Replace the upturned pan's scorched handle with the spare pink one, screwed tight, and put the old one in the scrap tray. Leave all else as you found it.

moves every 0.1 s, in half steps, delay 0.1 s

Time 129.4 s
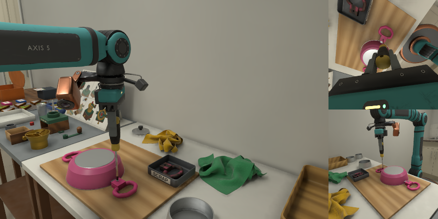C517 R465569399501600500494500400031

R498502500500634500500
R498502498500634500500
R498502498500634500500
R500502498500636500500
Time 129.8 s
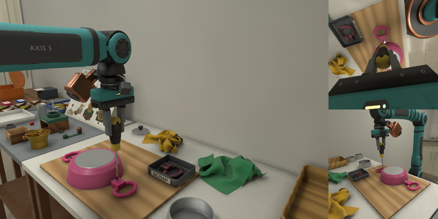C517 R465569399501600499424500435031

R500502498500636500500
R500502498500636500500
R498502498500636498500
R498502498500636498500
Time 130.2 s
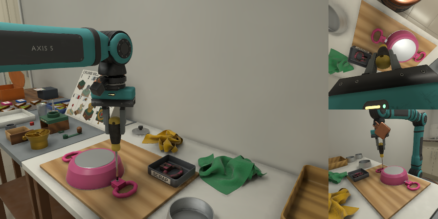C517 R465569399499600499401500512031

R498502498500636500500
R498502498500634500500
R498502498498634500500
R498502498498634500500
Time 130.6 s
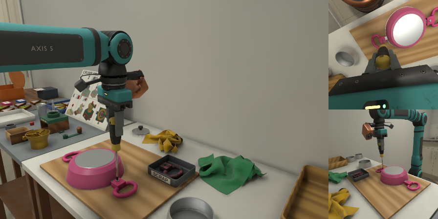C517 R465569399499600500442500582031

R498502498500636500500
R499502496500636500500
R498502498498636500500
R498502498498636500500
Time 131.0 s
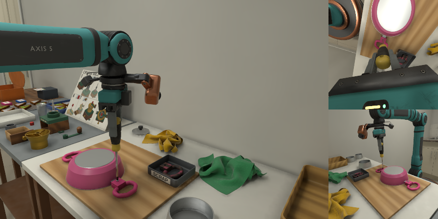C517 R465569399499600501521500598031

R498502498498636502500
R497502497500636500500
R497502497500636500500
R496502499498634502500
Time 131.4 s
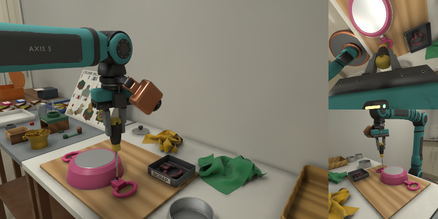C517 R465569399500600501587500550031

R498500500500626502500
R498494500500582502500
R498490498500524502500
R500488498500456502500
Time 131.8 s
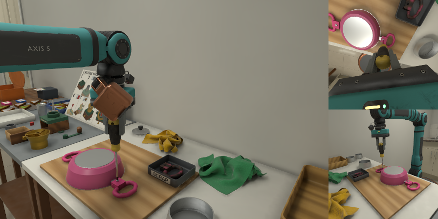C517 R465569399500600501598500479031

R500492498500406500500
R500496498500378500500
R498496498500370498500
R498496500500368500500
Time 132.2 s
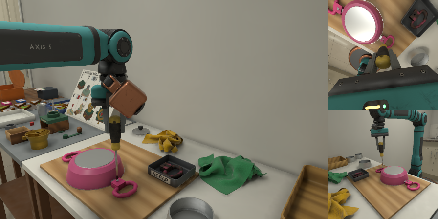C517 R465568399499600500598501522031

R498496500502368500500
R498498500502368500500
R500498498502368500500
R500496498502368498500
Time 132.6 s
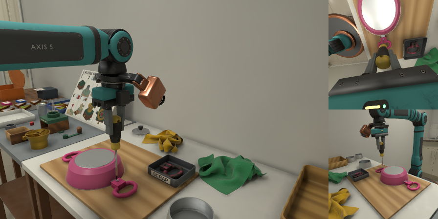C517 R465568399499600500550501586031

R500496498502368500500
R498496500502370500500
R498498500500370500500
R498498500500368500500
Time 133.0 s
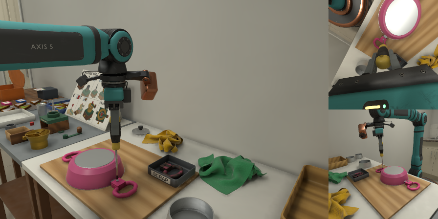C517 R465568399499600499471500596031

R498498498500368500500
R498498498502368500500
R498496498502370500500
R498496498500368500500
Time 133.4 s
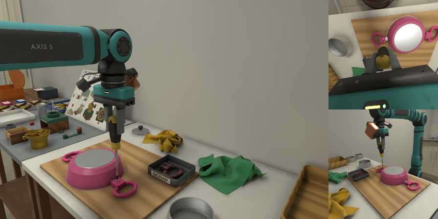C517 R465568399500600499410500544031

R498496498500368500500
R498498498500368502500
R498498498500370502500
R498498498500370500500
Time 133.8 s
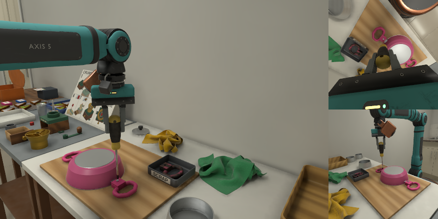C517 R465568399501600500407501464031

R498498498500368500500
R497496497500368500500
R498498498500376500500
R498504498500414500500
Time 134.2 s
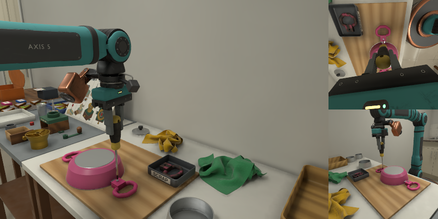C517 R465568399500600500462500408031

R498510498
R498508498498488500500
hold
hold
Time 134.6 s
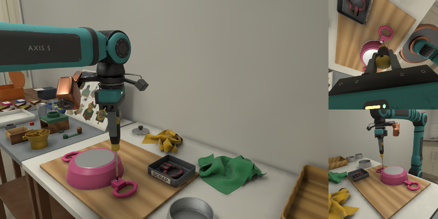C517 R465569399501600500499500400031

hold
R500504498500546500500
R500504498500594500500
R500502500500628500500
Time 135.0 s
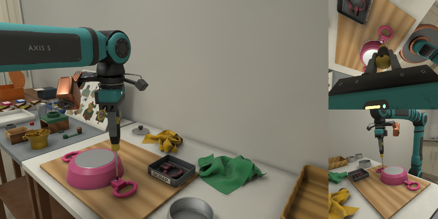C517 R465569399501600500494500400031

R500502500500634500500
R498502498500634498500
R498502498500634498500
R498502498500636498500
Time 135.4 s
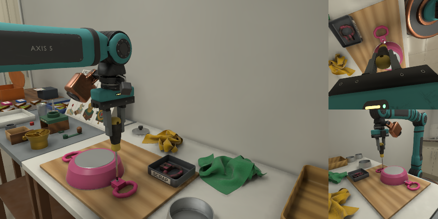C517 R465569399500600499424499435031

R500502498500636500500
R500502498500636500500
R501502496500630500500
R498502498500604498500
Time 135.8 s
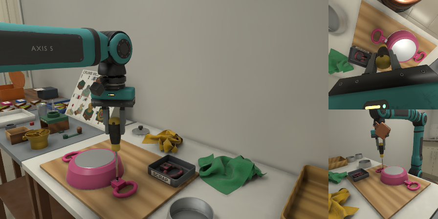C517 R465569399500600499401500512031

R498502498500576498500
R498502498500556500500
R500502498500550500500
R500502498500548500500
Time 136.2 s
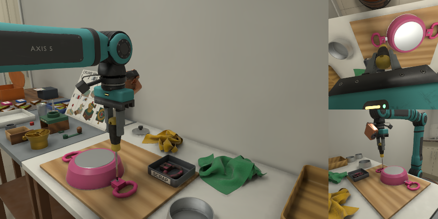C517 R465569399499600500421500561031

R498502498498548500500
R498502498500548500500
R498502498500548500500
R498502498500548500500
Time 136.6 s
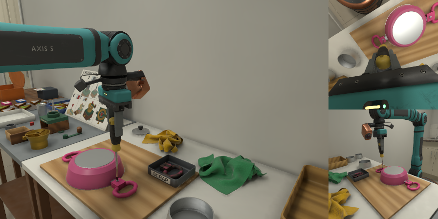C517 R465569399499600500442500581031

R498502498498546500500
R498502498498538500500
R498498498500502500500
hold
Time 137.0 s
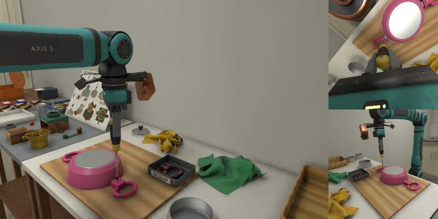C517 R465569399499600500466500594031

hold
hold
hold
hold
R498500498500510500500
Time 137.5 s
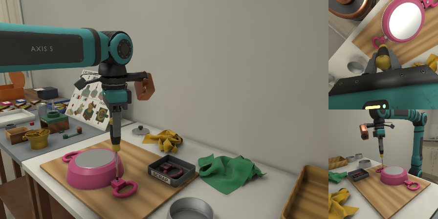C517 R465569399499600500461500592031

R496502499500518498500
R496502499500526498500
R496502499500526498500
R498502498500520500500
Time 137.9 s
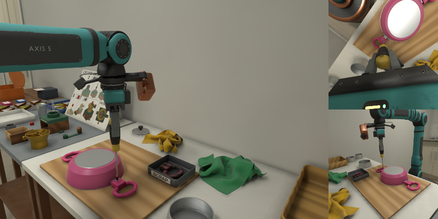C517 R465569399500600500471500596031

hold
hold
hold
R500498500500492500500
R500492500500484500500
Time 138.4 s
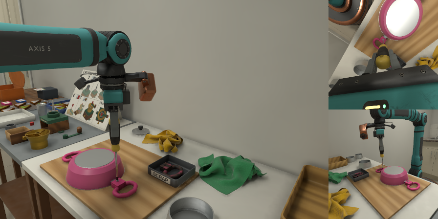C517 R465569399500600500477500597031

R500478500500484500500
R498460498500494500500
R498434500500510500500
R495420511500524500500
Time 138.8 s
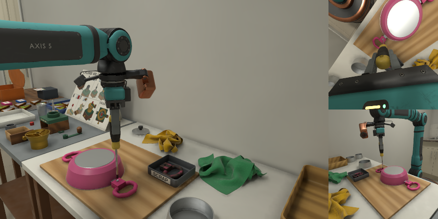C517 R465566399500600500470500595031

R486434544499536504500
R477460579498542508500
R470486610500544510500
R467496622500544510500
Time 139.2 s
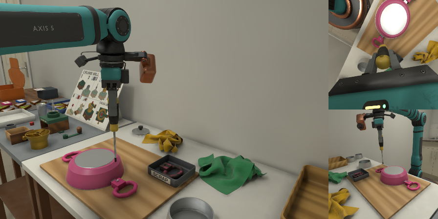C517 R463555406498600500488500599031

R464500625502544511500
R464500625502544511500
R464500625504542511500
R464498625504542511500
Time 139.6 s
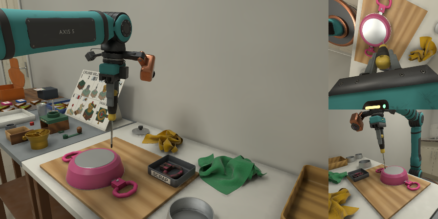C517 R457555428492600501516500599031

R466498626506544511500
R466498626506544511500
R467502624506544511500
R468508620506540510500
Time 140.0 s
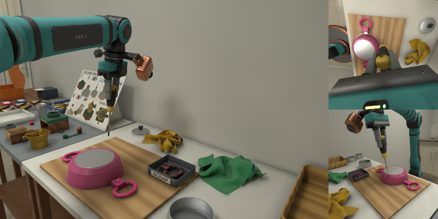C517 R451555451487599506542500591031

R474530601508534510500
R481552578508526510500
R490560547508518510500
R494552525507512506500
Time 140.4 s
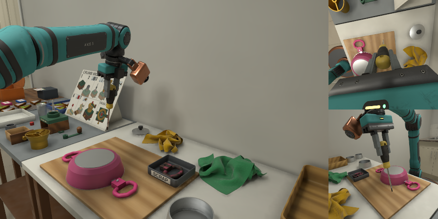C517 R446560471483598513561500579031

R498530510
R500510502502502500500
R500500498
hold
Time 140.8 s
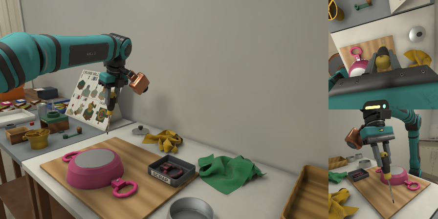C517 R445568475481597517565500576031

R499496496
hold
hold
hold
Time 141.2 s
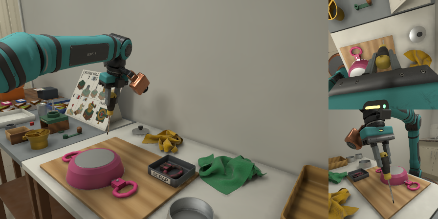C517 R445568475481597516565500576031

R501494496
hold
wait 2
R496516499502500500507
R494534499
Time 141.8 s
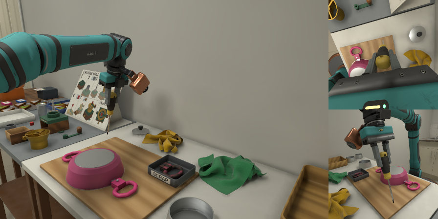C517 R445567475481597516565500576031

R506546489498500498500
R524546475495500495500
R551548454492500492500
R569554439490500488500
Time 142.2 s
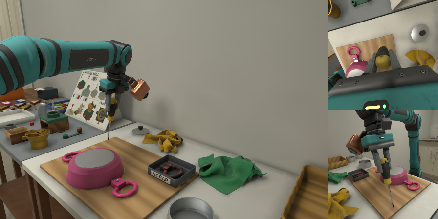C517 R447575473482597516565500576031

R576574433485500484500
R571586436485500482500
R565590438485500482500
R557594445487500483500
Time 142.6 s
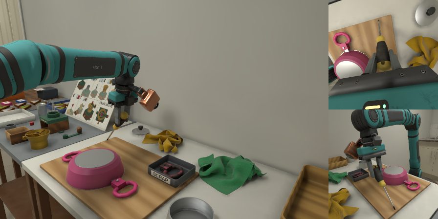C517 R459586463489599509565500576032

R546598457487500485500
R538600465488500487500
R526584477492500490500
R514560485
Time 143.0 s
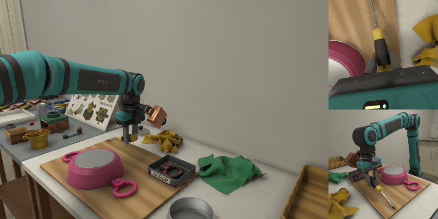C517 R468604455497600502565500576032

R506530491
R501510494500500500520
R501500496500500500500
hold
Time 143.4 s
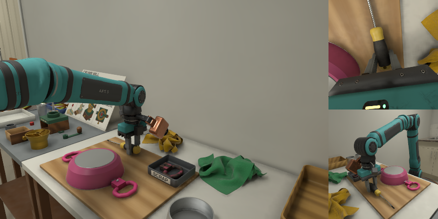C517 R470612453499600501565500576038

hold
R498496498
hold
hold
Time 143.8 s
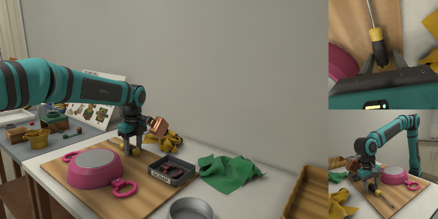C517 R470613453500600500565500576052

R500478498
R500458498500500500507
R500426498
R498406498500500500515
R498394498
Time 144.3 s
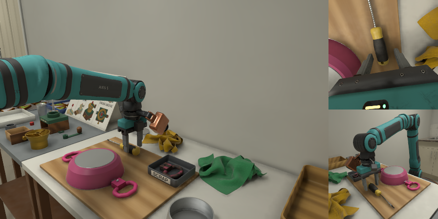C517 R470607453500600500565500576059

R498396498500500500506
R500416498
R500440498
R500466498
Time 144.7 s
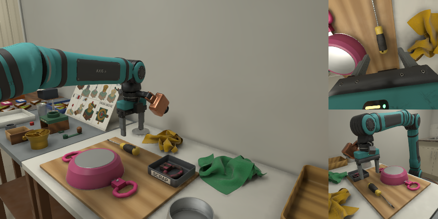C517 R470589453500600500565500576080

hold
hold
hold
hold
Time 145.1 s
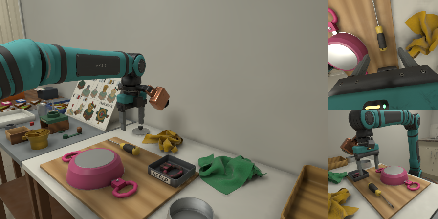C517 R470585454500600500565500576080

hold
hold
hold
hold
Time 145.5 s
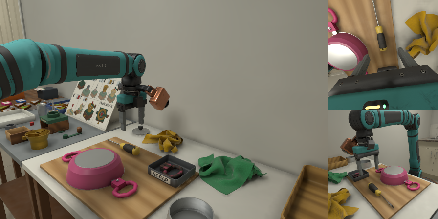C517 R470585454500600500565500576080

hold
hold
hold
hold
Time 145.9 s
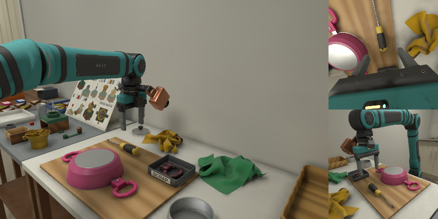C517 R470585454500600500565500576080

done
